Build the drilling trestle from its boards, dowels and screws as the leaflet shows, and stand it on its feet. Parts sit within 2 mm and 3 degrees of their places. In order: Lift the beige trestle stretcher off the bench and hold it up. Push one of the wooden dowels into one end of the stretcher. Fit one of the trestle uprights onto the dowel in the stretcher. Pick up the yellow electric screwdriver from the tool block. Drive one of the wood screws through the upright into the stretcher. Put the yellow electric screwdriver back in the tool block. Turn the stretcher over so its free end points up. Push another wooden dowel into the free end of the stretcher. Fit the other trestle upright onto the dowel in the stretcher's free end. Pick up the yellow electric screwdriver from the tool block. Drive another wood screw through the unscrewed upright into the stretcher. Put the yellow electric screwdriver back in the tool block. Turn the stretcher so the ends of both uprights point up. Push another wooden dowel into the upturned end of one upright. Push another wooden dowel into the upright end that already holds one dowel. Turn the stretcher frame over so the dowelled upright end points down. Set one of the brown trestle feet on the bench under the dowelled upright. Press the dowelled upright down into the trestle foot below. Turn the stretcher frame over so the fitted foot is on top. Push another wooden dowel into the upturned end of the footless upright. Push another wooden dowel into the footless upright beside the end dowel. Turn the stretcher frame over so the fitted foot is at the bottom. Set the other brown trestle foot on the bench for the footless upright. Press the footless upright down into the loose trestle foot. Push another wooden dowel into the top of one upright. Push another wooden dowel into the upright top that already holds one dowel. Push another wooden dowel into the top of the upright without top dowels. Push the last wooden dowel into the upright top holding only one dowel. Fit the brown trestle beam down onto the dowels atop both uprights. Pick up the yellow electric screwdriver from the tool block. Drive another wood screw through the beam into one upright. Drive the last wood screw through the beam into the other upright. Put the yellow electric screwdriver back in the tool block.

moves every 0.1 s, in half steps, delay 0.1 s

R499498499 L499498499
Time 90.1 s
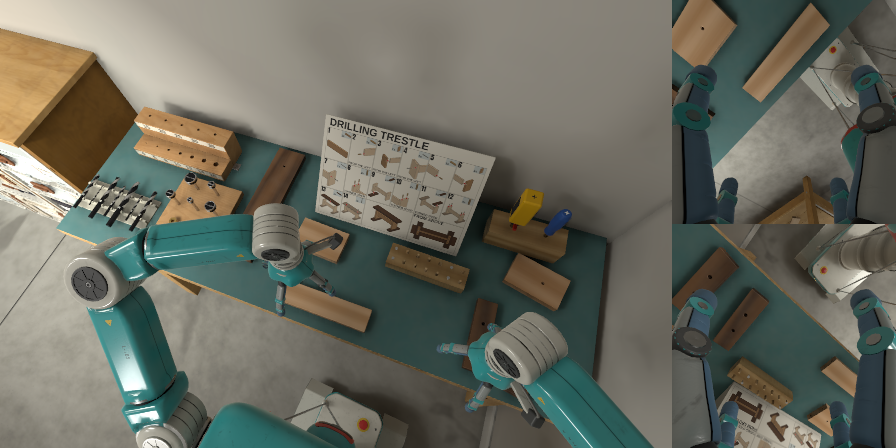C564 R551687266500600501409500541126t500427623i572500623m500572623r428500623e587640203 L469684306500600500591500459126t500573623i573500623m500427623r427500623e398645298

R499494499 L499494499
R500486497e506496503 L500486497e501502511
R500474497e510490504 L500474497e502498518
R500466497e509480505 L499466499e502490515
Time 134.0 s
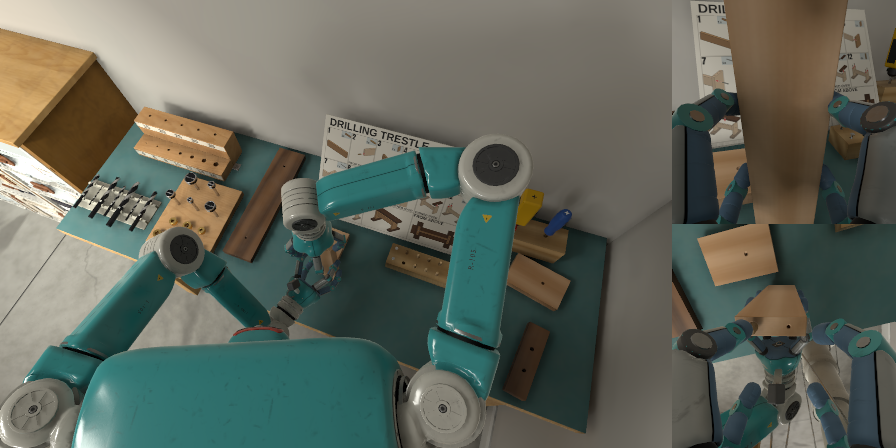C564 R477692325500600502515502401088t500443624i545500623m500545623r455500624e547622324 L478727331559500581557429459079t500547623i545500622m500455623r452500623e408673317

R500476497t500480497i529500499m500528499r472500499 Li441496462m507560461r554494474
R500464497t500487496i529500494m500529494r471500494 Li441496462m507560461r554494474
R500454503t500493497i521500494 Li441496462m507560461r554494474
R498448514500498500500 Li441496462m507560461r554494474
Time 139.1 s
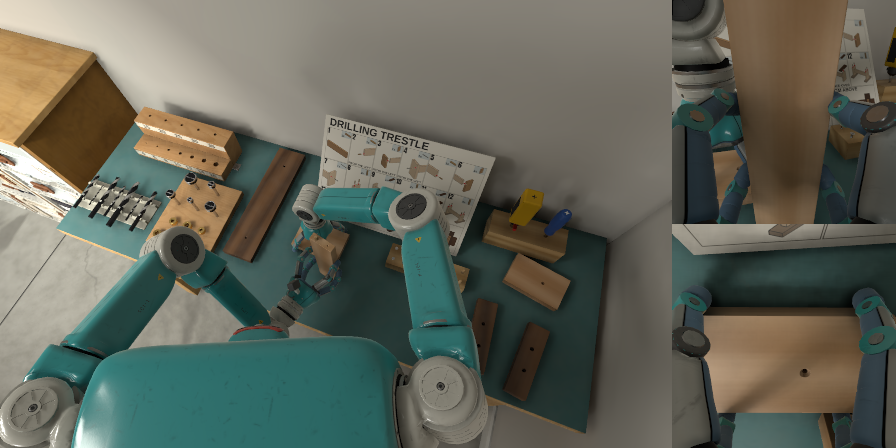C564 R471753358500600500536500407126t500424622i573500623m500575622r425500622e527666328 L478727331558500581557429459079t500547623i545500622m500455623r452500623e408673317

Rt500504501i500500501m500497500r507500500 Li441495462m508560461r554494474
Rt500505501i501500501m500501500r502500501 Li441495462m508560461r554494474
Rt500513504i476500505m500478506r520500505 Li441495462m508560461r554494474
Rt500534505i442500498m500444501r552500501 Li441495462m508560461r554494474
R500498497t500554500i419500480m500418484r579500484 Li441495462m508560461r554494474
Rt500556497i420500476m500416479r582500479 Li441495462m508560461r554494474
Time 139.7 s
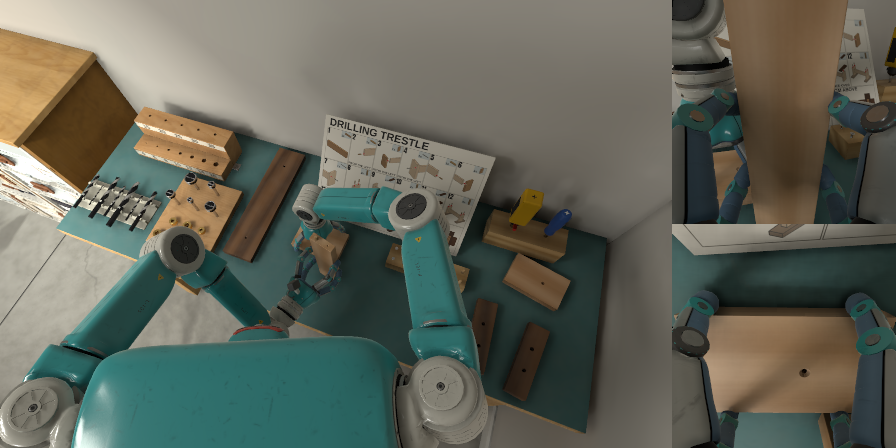C564 R471753358500600500536500407126t500431624i567500624m500570623r431500624e527666328 L478727331558500581557429459079t500547623i545500622m500455623r452500623e408673317

Li441495462m508560461r554494474
Rm500418479 Li441495462m508560461r554494474
R501492499r581501479 Li441495462m508560461r554494474
R500482500r581501479 Li441495462m508560461r554494474
R496468504 Li441495462m508560461r554494474
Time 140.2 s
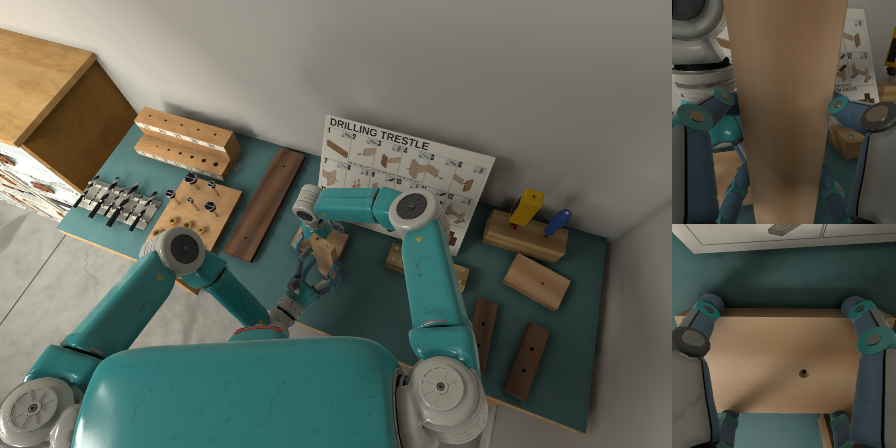C564 R471753358500600500536500407124t500432624i566500624m500570623r432500624e528666328 L478727331558500581557429459079t500547623i545500622m500455623r452500623e408673317

R489456509 Li441495462m508560461r554494474
R483442519 Li441495462m508560461r554494474
R479430527500502500500i422501476r581501479 Li441495462m508560461r554494474
R480420522500504500500i422501476r581501479 Li441495462m508560461r554494474
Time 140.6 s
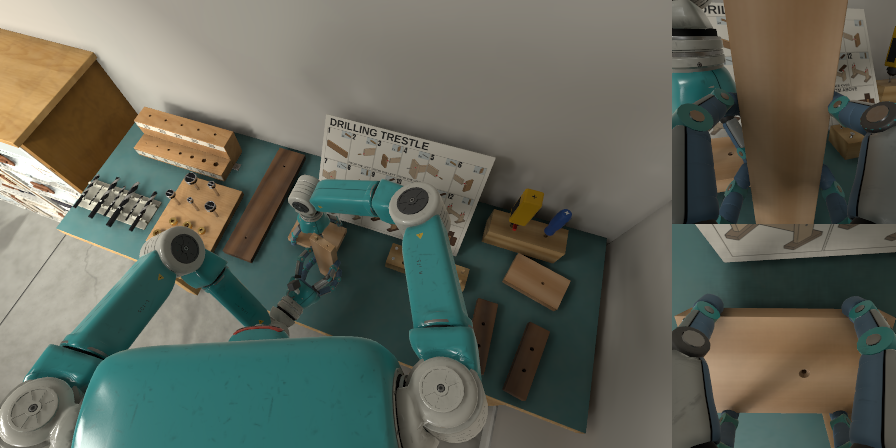C564 R469744361500600500535500406124t500432624i566500624m500570623r432500624e527661329 L478727331558500581557429459079t500547623i545500622m500455623r452500623e408673317

R485406513i422502476r581502479 Lt500458486i441495462m508560461r554494474
R494396503500504500500i422502476r581502479 Li441495462m508560461r554494474
R498390496500506500500i422502476r581502479 Li441495462m508560461r554494474
R501388493501506499500t500553496i422502476r581502479 Li441495462m508560461r554493474
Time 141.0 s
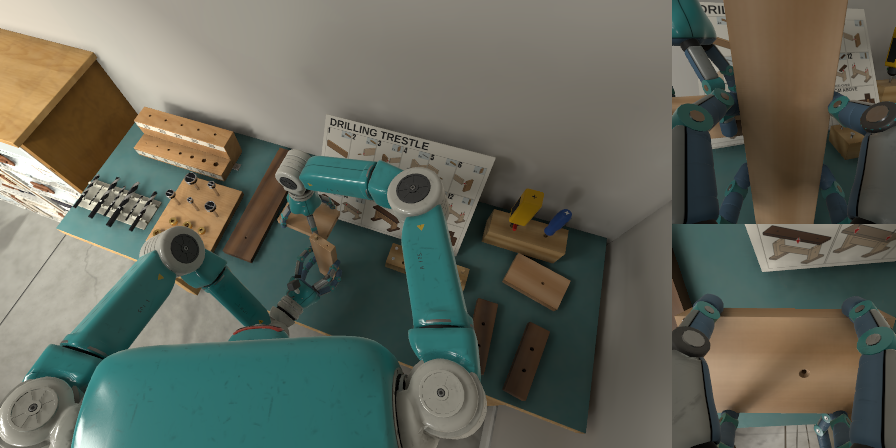C564 R466722364500600500532500405124t500432624i566500624m500570623r432500624e527647330 L478727331558500581557429459079t500547623i545500622m500455623r452500623e408673317

R501388493501506499500i422502476r581502479 Li441495462m508560461r554493474
R501388493500506500500i422502476r581502479e511434494 Li441495462m508560461r554493474
R502388491500506500500i423502476r581502479e511436491 Li441495462m508560461r554493474
R502388491500506500500i423503476r581503479e507440490 Li441495462m508560461r554493474
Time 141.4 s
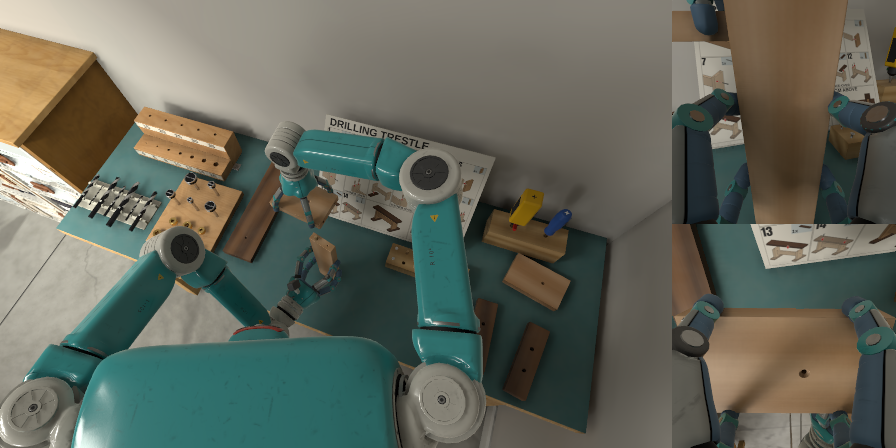C564 R466698363500600501528501404124t500432624i566500624m500570623r432500624e530632329 L478727331558500581557429459079t500547623i545500622m500455623r452500623e408673317

R501390490500506500500i423503476r581503479e504442487 Li441495462m508560461r554493474
R501396487500506500500i423503476r581503479 Li441495462m508560461r554493474
R505406477500506500500i423503476r581503479 Li441495462m508560461r554493474
R508428456500506500500i423503476m499417479r581503479 Li441495462m508560461r554493474
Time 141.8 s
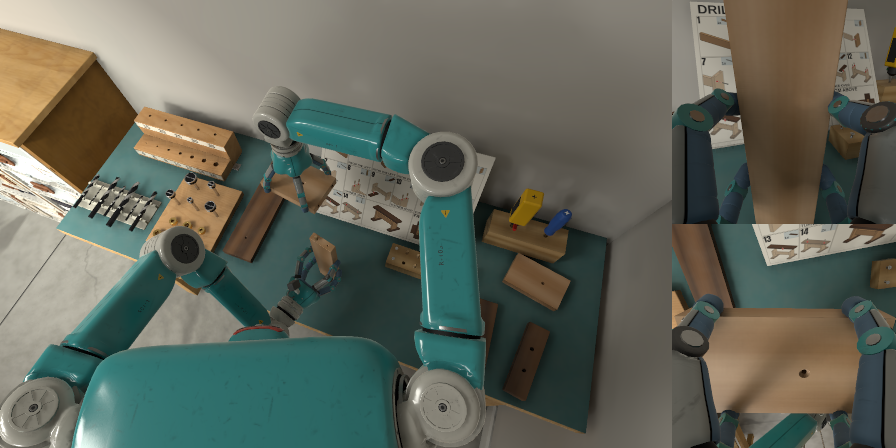C564 R466678361500600501524501403124t500432624i566500624m500570623r432500624e531623327 L478727331558500581557429459079t500547623i545500622m500455623r452500623e408673317

R512452433500506500500i423503476m499417479r581503478 Li441495462m508560461r554493474
R517474413500506500500i423503476m499417479r582504478 Li441495462m508560461r554493474
R519488401500506500500i423504476m499417479r582504478 Li441495462m508560461r554493474
R518498397500506500500i423504476m499417479r582504478 Li441495462m508560461r554493474
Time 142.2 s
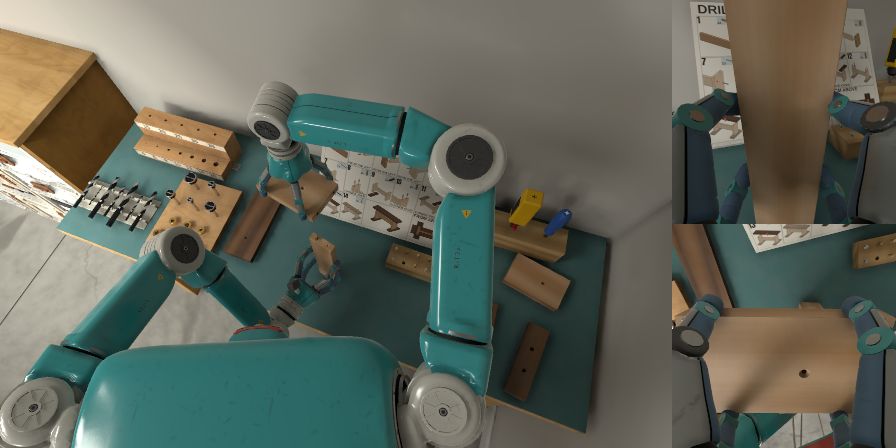C564 R469667345500600501519501402124t500432624i566500624m500570623r432500624e540614322 L478727331558500581557429459079t500547623i545500622m500455623r452500623e408673317

R515504406500504500500i423504476m499417479r582504478 Li441495462m508560461r554493474
R513512426499504501500t500552497i423504476m499417479r582504478 Li441495462m508560461r554493474
R510516447i423504476m499417478r582504478 Li441495462m508560461r554493474
R504516471i423504476m499417478r582504478 Li441495462m508560461r554493474
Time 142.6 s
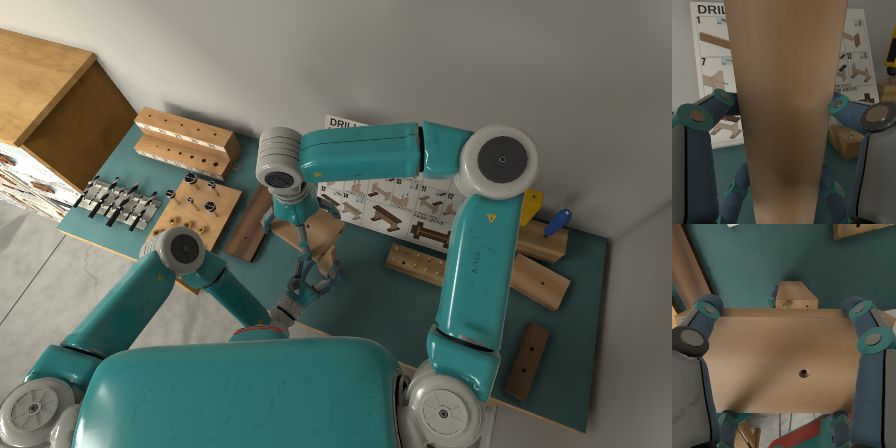C564 R473670327499600501515502401124t500432624i566500624m500570623r432500624e545612320 L478727331558500581557429459079t500547623i545500622m500455623r452500623e408673317

R501512487500500500500i423504476m499417478r582504478 Li441495462m508560461r554493474
Ri423504476m499417478r582504478 Li441495462m508560461r553493474
Ri423504476m499417478r582504478 Li441495462m508560461r554493474
Ri423504476m499417478r582504478 Li441495462m508560461r553493474
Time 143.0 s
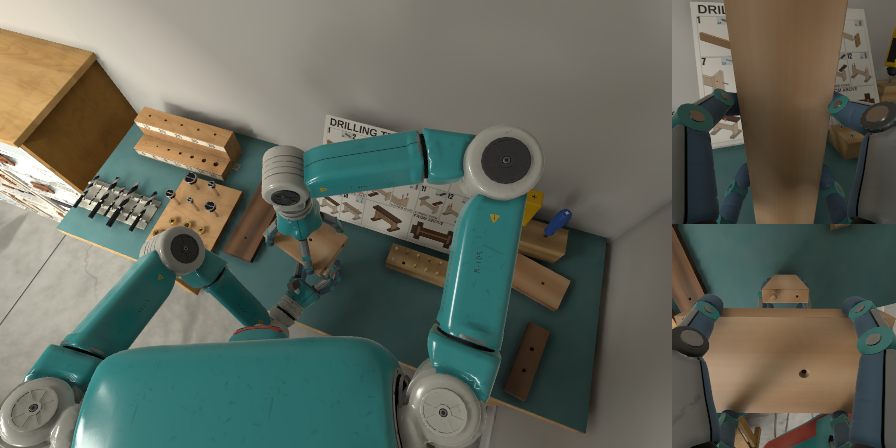C564 R473672325499600501516502401124t500432624i566500624m500570623r432500624e546613321 L478727331558500581557429459079t500547623i545500622m500455623r452500623e408673317

Ri423504476m499417478r582504477 Li441495462m508560461r553493474
R500500500i423504476m499417478r582504477 Li441495462m508560461r553493474
R504506504t500551497i423504476m499417478r582504477 Li441495462m508560461r553493474
R508516510i423505476m499417478r582505477 Li441495461m508560461r553493474
R514532518499500499500i423505476m499417478r582505477 Li441495461m508560461r553493474
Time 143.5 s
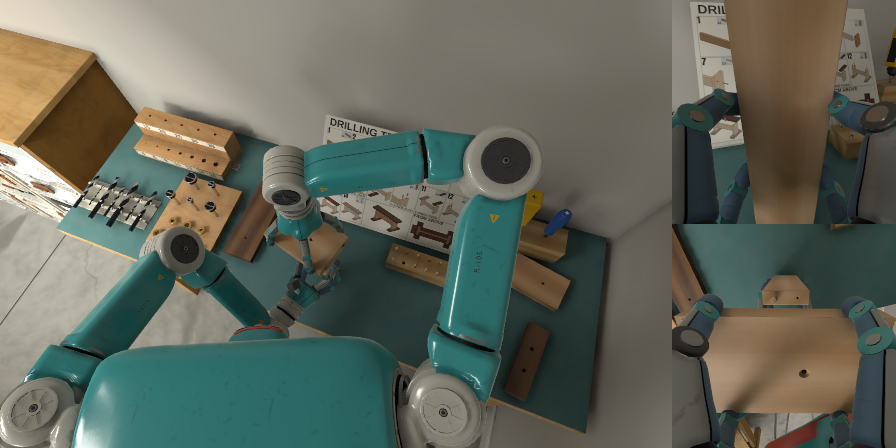C564 R473674326499600501516501401124t500432624i566500624m500570623r432500624e546614321 L478727331558500581557429459079t500547623i545500622m500455623r452500623e408673317

R520544523i423505477m499417478r582505478 Li441495462m508560461r553493474
R520548523499500499500i423505477m499417478r582505478e513526506 Li441495462m508560461r553493474
R517546520i423505477m499417478r582505478e509522505 Li441495461m508560461r553493474
R510536512t500551498i423505477m499417478r582505478 Li441495461m508560461r553493474
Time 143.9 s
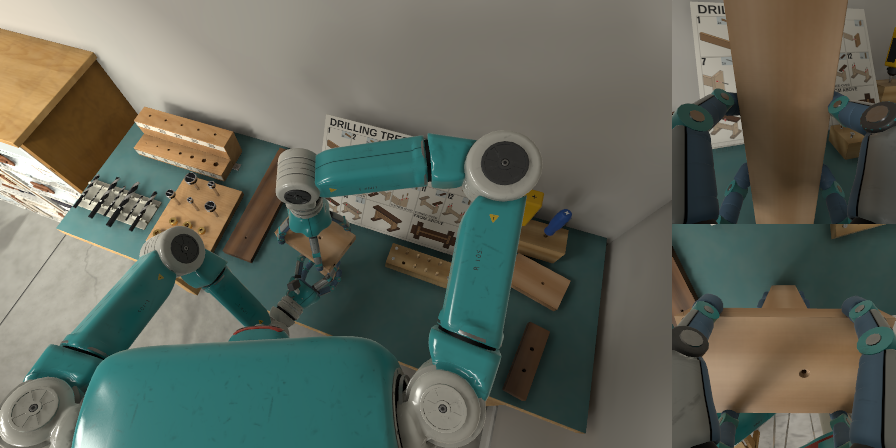C564 R477684331500600500516500401124t500432624i566500624m500570623r432500624e549620323 L478727331558500581557429459079t500547623i545500622m500455623r452500623e408673317

R504524504i423505477m499417478r582505477 Li441495461m508560461r553493474
R501512499500498500500i424505477m499417478r582505477 Li441495462m508560461r553493474
R500504497i424505477m499417478r582505477 Li441495461m508560461r553493474
R500500497500500500500i424505477m499416478r582505477 Lt500459486i441495461m508560461r553493474
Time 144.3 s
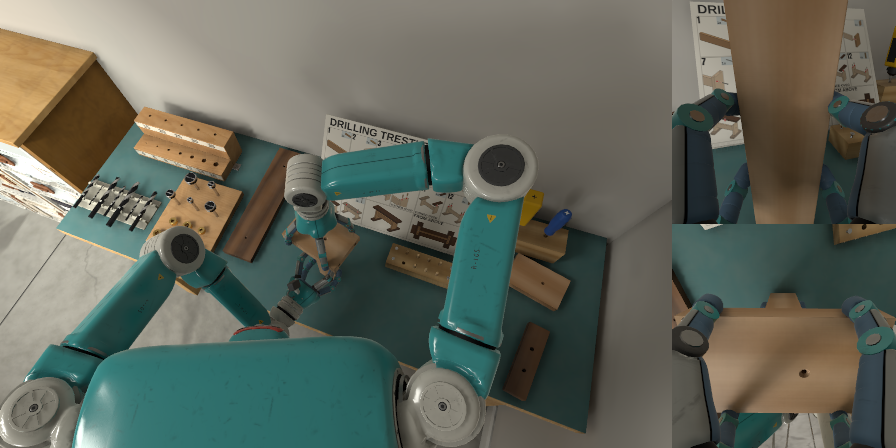C564 R478689332500600500516500401124t500432624i566500624m500570623r432500624e549622323 L478727331558500581557429459079t500547623i545500622m500455623r452500623e408673317

Ri424505477m499416478r582505477 Li441495461m508560461r553493474
Rt500550498i424505477m499416478r582505477 Li441495461m508560461r553493474
Ri424505477m499416478r582505477 Li441495461m508560461r553493474
Ri424505477m499416478r582505477 Li441495461m508560461r553493474
R500500497i424505477m499416478r582505477 Li441495461m508560461r553493474
R500506497i424506477m499416477r582505477 Li441495461m508560461r553493474
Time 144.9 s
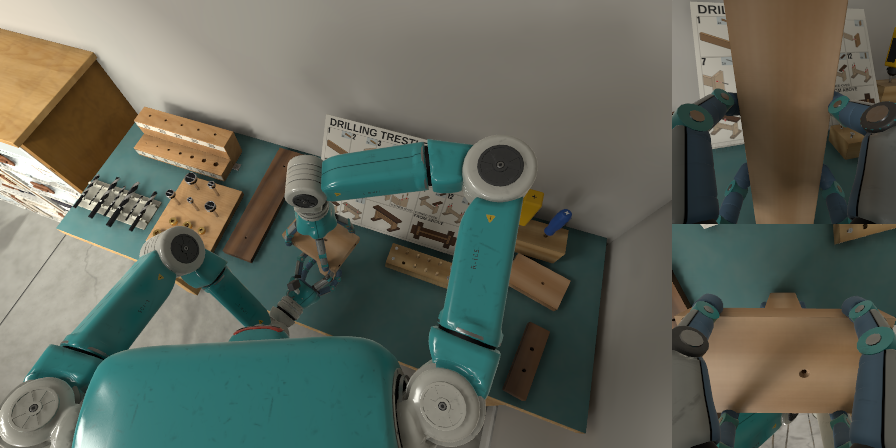C564 R478690332500600500516500401125t500432624i566500624m500570623r432500624e549623323 L478727331558500581557429459079t500547623i545500622m500455623r452500623e408673317

R501508499i424506477m499416477r582506477 Li441495461m508560461r553493474
R500506500i424506477m499416477r583506477 Li441495461m508560461r553493474
R500506497i424506477m499416477r583506476 Li441495462m508560461r553493474
R500510497i424506477m499416477r583506476 Li441495461m508560461r553493474
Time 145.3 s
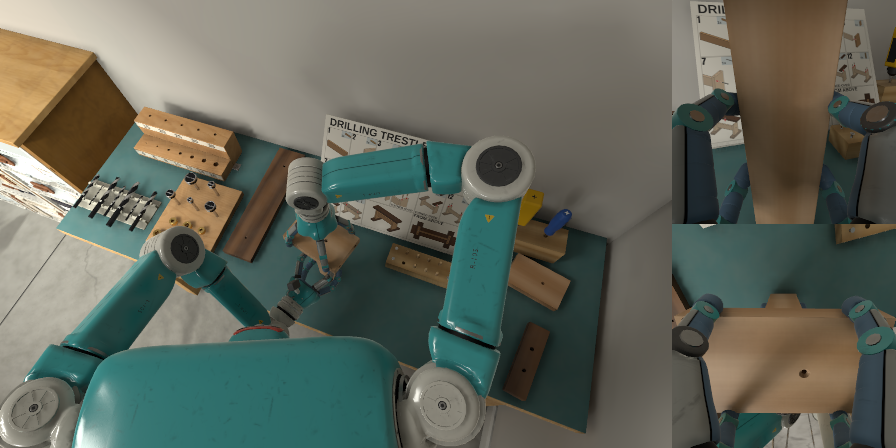C564 R478692332500600500516500401124t500432624i566500624m500570623r432500624e549624324 L478727331558500581557429459079t500547623i545500622m500455623r452500623e408673317

R500512497t500549498i424506477m498416477r583506476 Li441495461m508560461r553493474
R501514499i424506477m498416477r583506476 Li441495462m508560461r553493474
R503516497i424506477m498416477r583506476 Li441495462m508560461r553493474
R503518497i424506478m498416478r583506477 Li441495461m508560461r553493474
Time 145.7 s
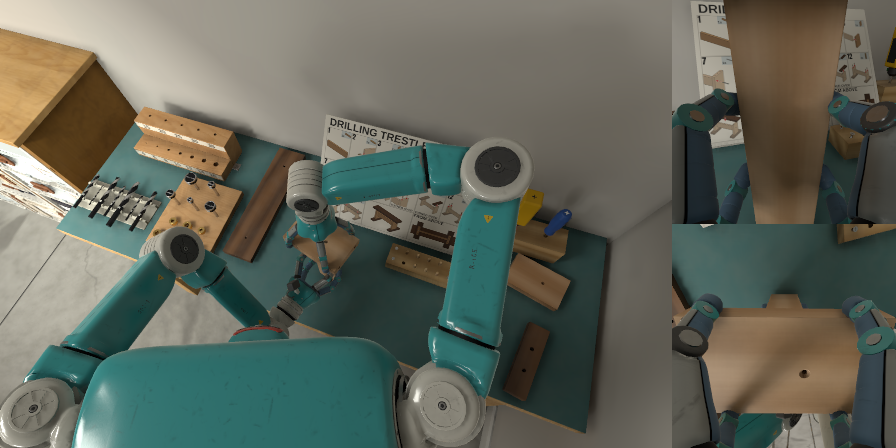C564 R478693332500600500516500401125t500432624i566500624m500570623r432500624e549624324 L478727331558500581557429459079t500547623i545500622m500455623r452500623e408673317

R501520499i424506478m498416478r583506477 Li441495461m508560461r553493474
R501522499i424506478m498416478r583506477 Li441495462m508560461r553493474
R503526497t500555496i422500475m500418479r580500479 Li441495462m508560461r553493474
R503530497 Li441495462m508560461r553493474
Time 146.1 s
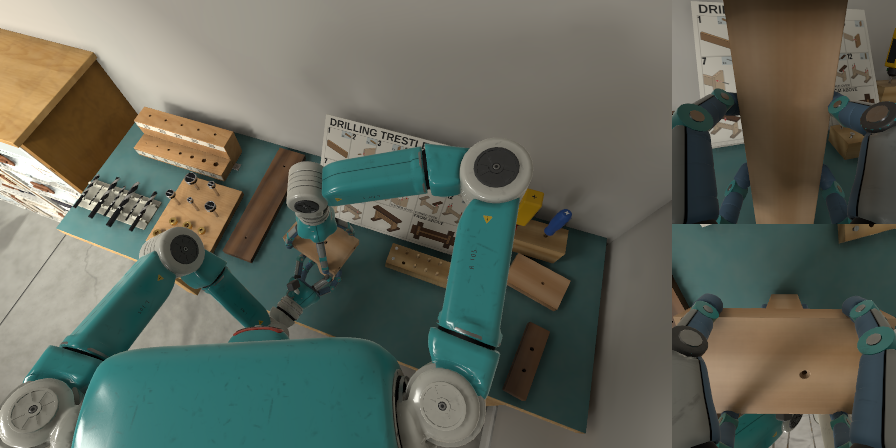C564 R478694332500600501516501401125t500432624i566500624m500570623r432500624e549625324 L478727331558500581557429459079t500547623i545500622m500455623r452500623e408673317

R501498501500500500500 L500498500500500500500i441495462m508560461r553493474
R503496500499500499500 Li441495462m508560461r553493474
Li441495461m508560461r553493474
Li441495461m508560461r553493474
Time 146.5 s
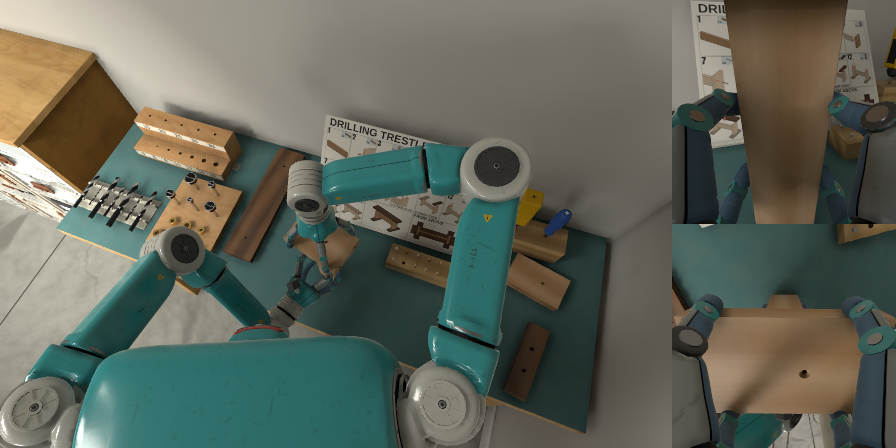C564 R478693332500600500516500401124t500432624i566500624m500570623r432500624e549625324 L478727331558500581557429459079t500547623i545500622m500455622r452500623e408673317

Li441495461m508560461r553493474
Li441495462m508560461r553493474
R501500499t500545500i433500487m500431491r568500490 Li441495462m508560461r553493474
R500502497499500499500t500517503i473500503m500472505r527500504 Li441495462m508560461r553493474
Rt500499500i501500500m500501500r499500500 Li441495461m508560461r553493474
Rt500498500i502500500m500502500r498500500 Li441495461m508560461r553493474
R501500499t500498501i502500501m500502500r497500500 Li441495462m508560461r553493474
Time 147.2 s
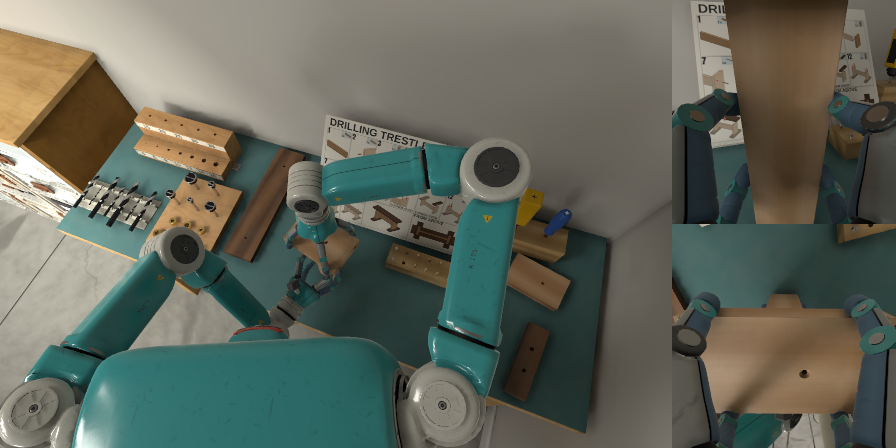C564 R478694332500600500516500401126t500429623i569500623m500572623r430500623e549625324 L478727331558500581557429459079t500547623i545500622m500455622r452500623e408673317

R501498499t500498500i502500500m500503499r497500499 Li441495462m508560461r553493474
R501496499t500495498i505500498m500505497r495500497 Li441495462m508560461r553493474
R501488499i506500497m500505497r495500497 Li441495461m508560461r553493474
R499480499t500496498i506500497m500505497r494500497 Li441495461m508560461r553493474
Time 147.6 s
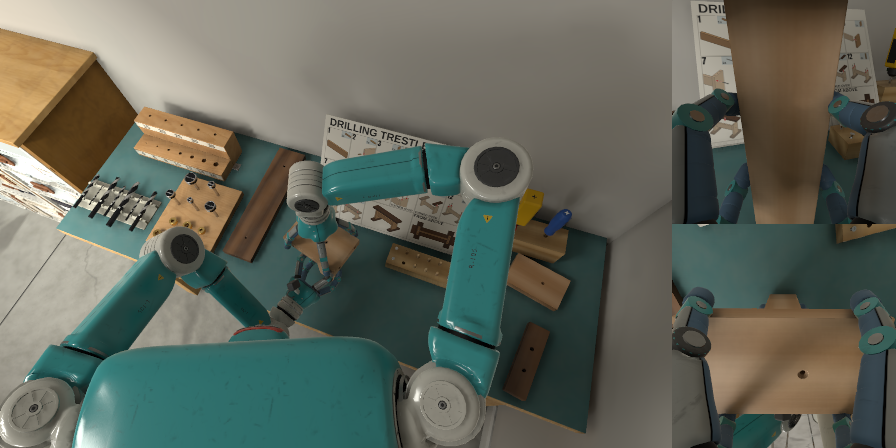C564 R478693332500600500516500401126t500424622i573500623m500576621r425500622e549625324 L478727331558500581557429459079t500547623i545500622m500455622r452500623e408673317

R499470499t500499499i503500499m500501500r499500500 Li441494461m508560461r553493474
R499464499t500501500m500498501r501500501 Li441494462m508560461r553493474
R499466499 Li441494462m508560461r553493474
R501472499i499500500 Li441494462m508560461r553493474
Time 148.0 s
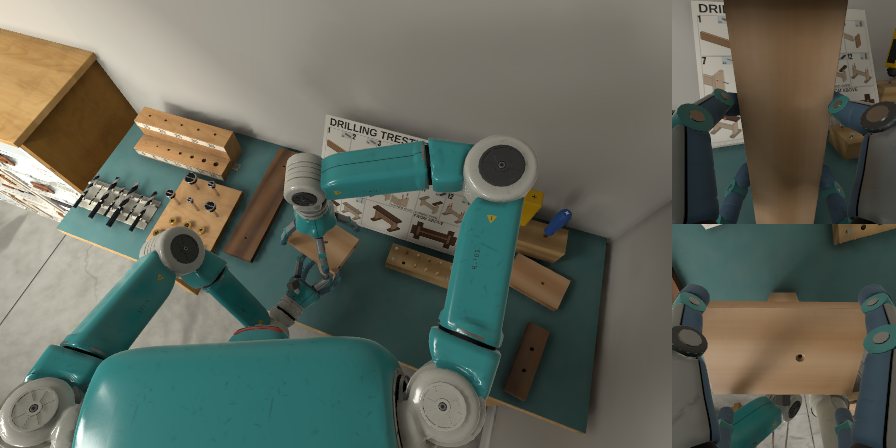C564 R478687332500600500516500401126t500423621i577500621m500578620r422500621e549622323 L478727331558500581557429459079t500547623i545500622m500455622r452500623e408673317

R501482499 Li441494461m508560461r553493474
Li441494461m508560461r553493474
R499498499 Li441494462m508560461r553493474
Li441494462m508560461r553493474
Li441494462m508560461r553493474
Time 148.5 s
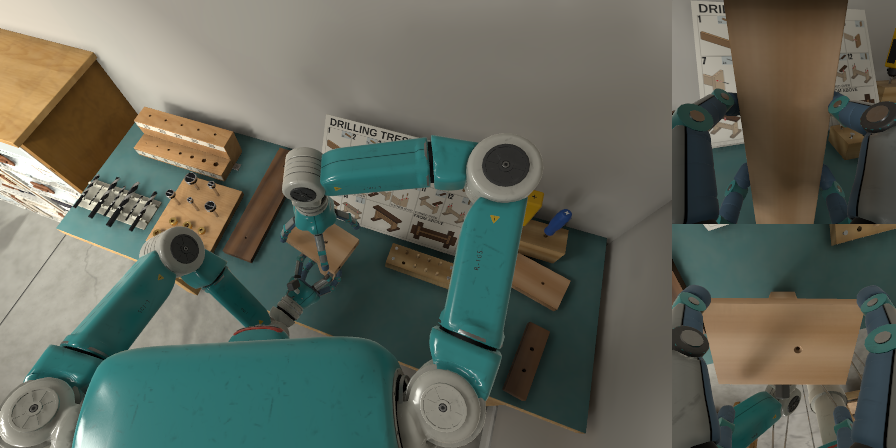C564 R478685332500600500516500401126t500423621i576500621m500577620r423500621e549620322 L478727331558500581557429459079t500547623i545500622m500455622r452500623e408673317

Li441494461m508560461r553493473
R504498498500502500500t500507502i495500502m500494502r508500502 Li441494461m508560461r553493473
R510496501500506500500t500511502i490500502m500489502r513500502 Li441494462m508560461r553493474
R521492503500512500500m500490502 Li441494462m508560461r553493474
R538488505500520500500t500507500i488500501m500488501r512500500 Li441494462m508560461r553493474
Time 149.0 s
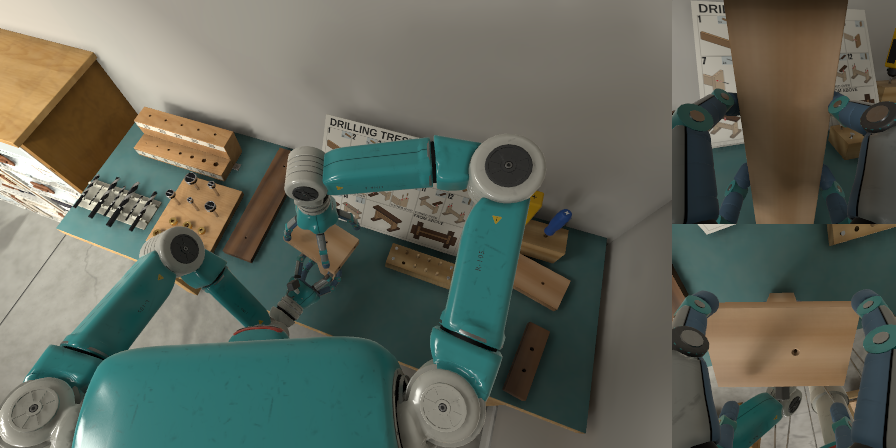C564 R480684332500600500513500401125t500431623i570500623m500570622r432500623e550620322 L478727331558500581557429459079t500547623i545500622m500455622r452500623e408673317

R554484509500528500500t500504500i487500500m500486500r512500500 Li441494461m508560461r553493473
R564480512500532500500t500508500i487500500m500487500r512500500 Li441494461m508560461r553493473
R570480515500536500500t500508500i488500500m500487500r512500500 Li441494461m508560461r553493473
R570480515501536499500t500508500i487500500m500487500r512500500 Li441494462m508560461r553493474
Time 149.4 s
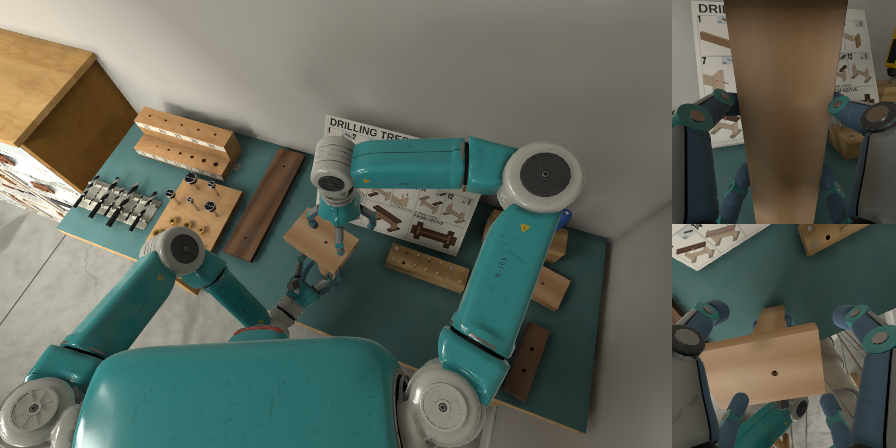C564 R494681335500600500487500401100t500441623i554500623m500554623r447500623e563619316 L478727331558500581557429459079t500547623i545500622m500455622r452500623e408673317

R570482515501536499500t500507500i487500500m500487500r512500500 Li441494461m508560461r553493473
R570482515500536500500t500507500i488500500m500487500r512500500 Li441494461m508560461r553493473
R571486514500536500500t500508500i490500500m500495500r505500500 Li441494461m508560461r553493473
R573492515500538500500t500509500i495500500m500495500r505500500e541494461 L500498500i441494461m508560461r553493473
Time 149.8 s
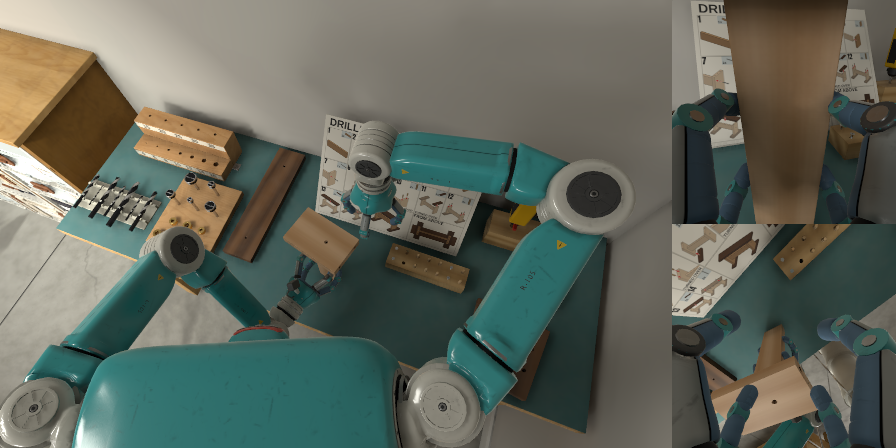C564 R510677339500600500461500408078t500450623i541500623m500541623r460500623e575618307 L478727331558500581557429459079t500547623i545500622m500455622r452500623e408673317

R571496514499536499500t500510500i496500500m500496500r504500500 Li441494461m508560461r553493473
R570496515501536499500t500510500 Li441494461m508560461r553493474
R572498516501536499500t500504500i492500499m500493499r508500499 Li441494461m508560461r553493474
R573498515500536500500t500518496i472500491m500472491r528500491 Li441494461m508560461r553493473
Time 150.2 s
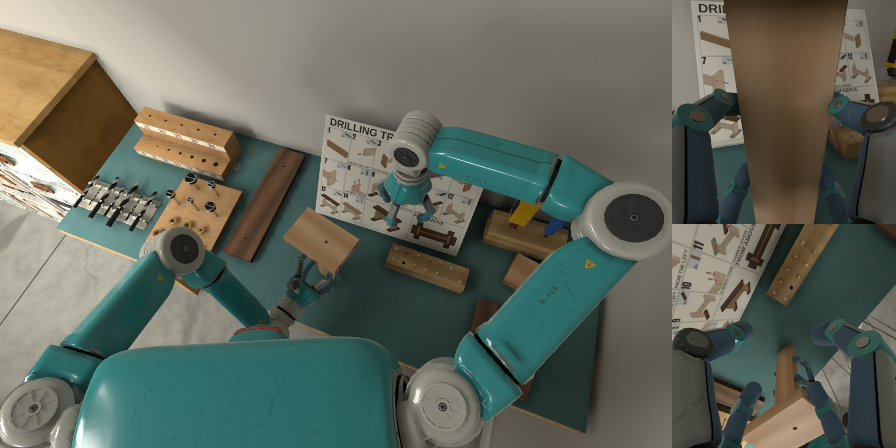C564 R524677342500600500439500421064t500460623i538500623m500537623r463500623e581618301 L478727332558500581557429459079t500547623i545500622m500455622r452500623e408673317

R573498515500536500500t500503499i496500499m500496499r504500499 Li441494461m508560461r553493473
R573496515501538499500t500501500i506500501m500505501r494500501 Li441494461m508560461r553493473
R571496514501536499500i515500504m500515504 Li441494461m508560461r553493473
R570498515500536500500 Li441494461m508560461r553492474
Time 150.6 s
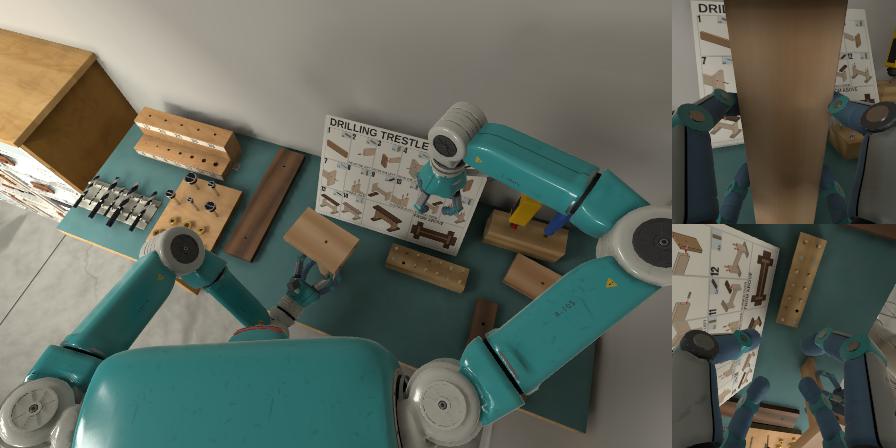C564 R542677346500600500418500443055t500464623i533500622m500533622r468500622e589619291 L478727332558500581557429459079t500547623i545500622m500455622r452500623e408673317

R572498516500536500500m500504501 Li441494462m508560462r553492474
R572498516500536500500 Li441494461m508560461r553492473
R571498514499536499500 Li441494461m508560461r553492473
R571500514500536497500 Li441494461m508560461r553492473
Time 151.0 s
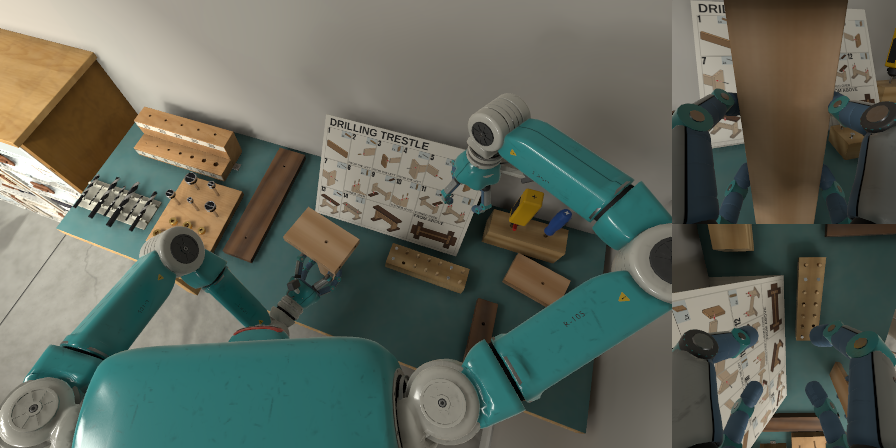C564 R558677349500600500405500468059t500464623i536500623m500536623r464500623e593621286 L478727332558500581557429459079t500547623i545500622m500455622r452500623e408673317

R570504515501536499500 Li441494462m508560462r553492474
R569510514500536500500e505500488 Li441494462m508560462r553492474
R567516515500536500500 Li441494461m508560461r553492473
R566520514501536499500 Li441494461m508560461r553492473
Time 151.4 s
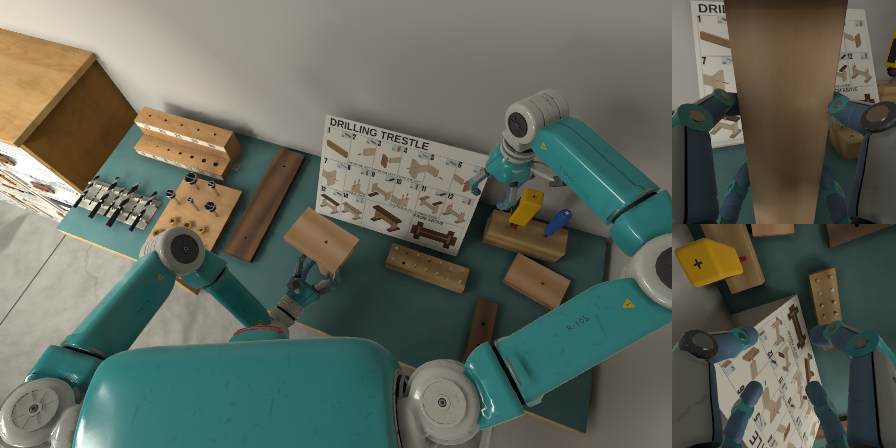C564 R572679352500600499400500492059t500464623i536500623m500536623r464500623e594622284 L478727332558500581557429459079t500547623i545500622m500455622r452500623e408673317

R564526512501536499500 Li441494461m508560461r553492473
R563526511500536500500 Li441494462m508560462r553492474
R559524513500534500500 Li441494462m508560462r553492474
R554522512501530499500 Li441494462m508560462r553492474
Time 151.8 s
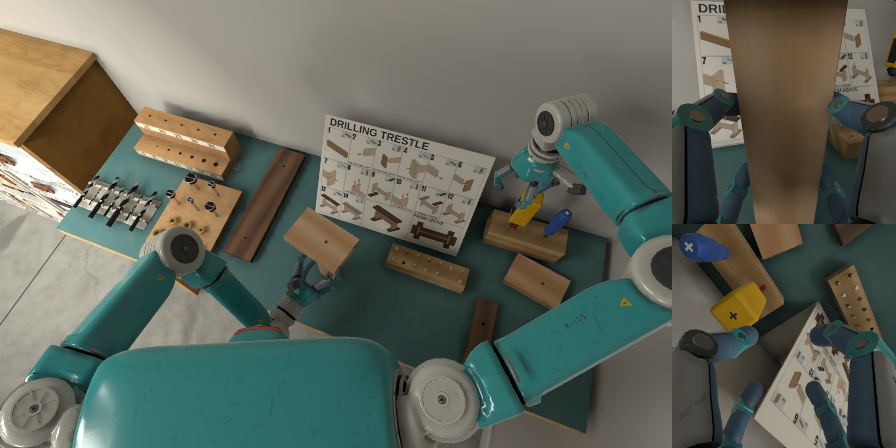C564 R586685355500600499402500520059t500464623i536500623m500536623r464500623e595624284 L478727332558500581557429459079t500547623i545500622m500455622r452500623e408673317

R549520509501526499500 Li441494461m508560461r553492473
R541516508500522500500 Li441494462m508560462r553492474
R531512507500518500500 Li441494462m508560462r553492474
R520506505501512499500 Li441494462m508560462r553492474
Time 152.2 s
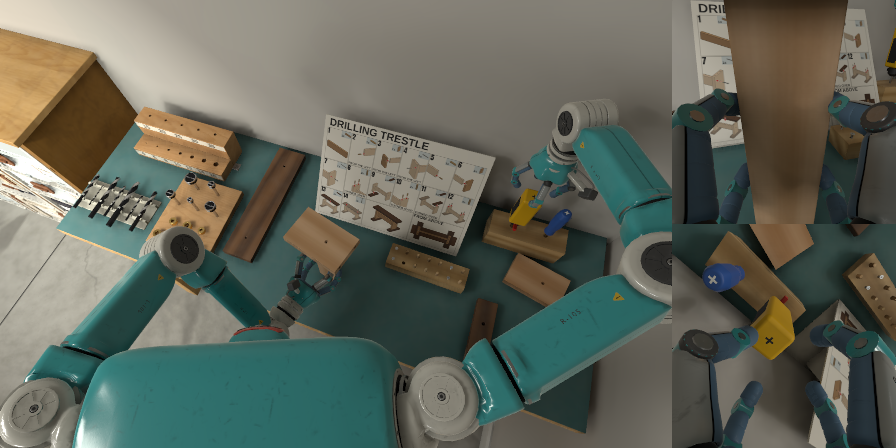C564 R597690358500600500408500539059t500464623i536500623m500536623r464500623e595627286 L478727332558500581557429459079t500547623i545500622m500455622r452500623e408673317

R510502501 Li441494462m508560462r553492474
R504500498500502500500 Li441494462m508560462r553492474
Li441494462m508560462r553492474
Li441494462m508560462r553492474
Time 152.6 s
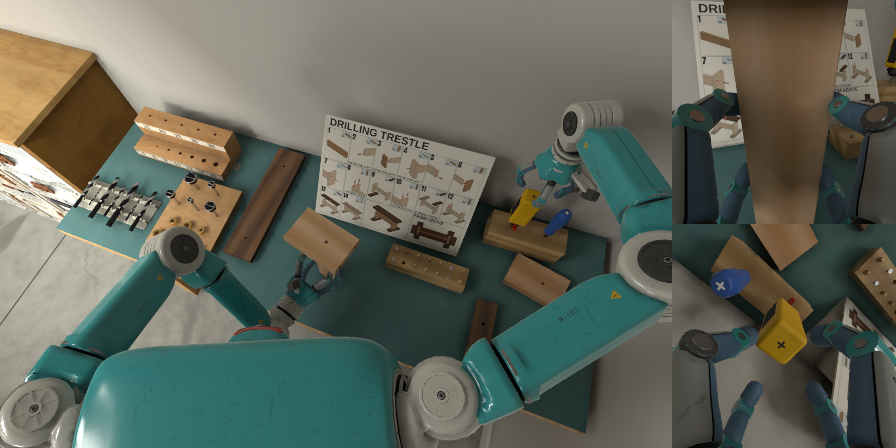C564 R598691358500600500409500542059t500464623i536500623m500536623r464500623e595627287 L478727332558500581557429459079t500547623i545500622m500455622r452500623e408673317

Li441494462m508560462r553492474
R499502499500498500500 Li441494462m508560462r553492474
R500510500500494500500 Li441494462m508560462r553492474
R501524501500492500500 Li441494462m508560462r553492474
R503536503501492499500 Li441494462m508560462r553492474
